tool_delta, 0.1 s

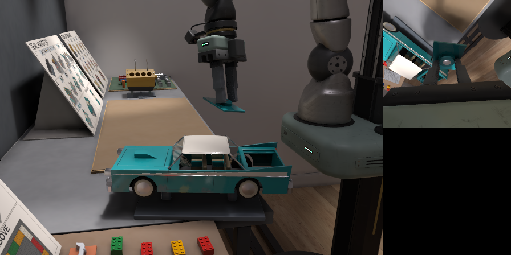R 74 158 722, 10 96 -25, 65 13 75, 32. Base. Camera 323, 0 30 95, 100 0 0

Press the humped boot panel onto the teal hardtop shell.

R446466509502494526468 B500500500
